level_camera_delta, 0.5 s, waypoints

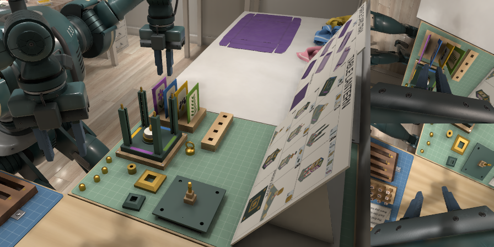R -224 361 443, 0 100 0, 98 0 20, 45. L -69 393 823, 0 100 -1, 97 0 -26, 17. Base. Camera 563, -2 57 82, 100 3 0

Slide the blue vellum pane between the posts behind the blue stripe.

R500500500 L511520517501520500500
